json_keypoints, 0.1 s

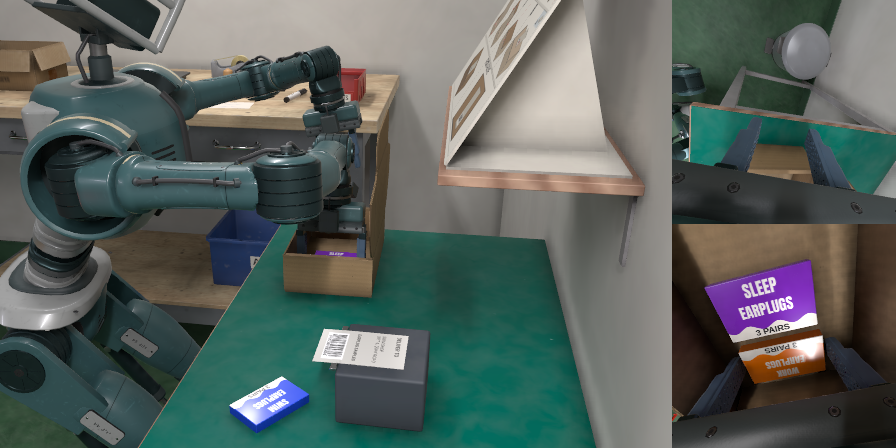R 404 -87 19, -4 -19 -98, 98 -21 0, 91. L 443 188 126, 21 -4 -98, 96 -20 22, 50. Base. Camera 360 -1165 568, 5 92 -39, 100 -5 -1
{"right": {"points": [409.2, -64.1, 136.8, 350.3, -76.0, 19.1, 458.6, -98.8, 19.3]}, "left": {"points": [417.4, 193.6, 242.9, 476.4, 181.4, 133.4, 409.6, 195.1, 118.2]}, "base": [0.0, 0.0, 0.000]}

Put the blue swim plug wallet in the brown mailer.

{"right": {"points": [409.2, -64.2, 149.5, 346.9, -75.3, 31.8, 462.0, -99.5, 31.9]}, "base": [-0.1, 0.0, 0.000]}
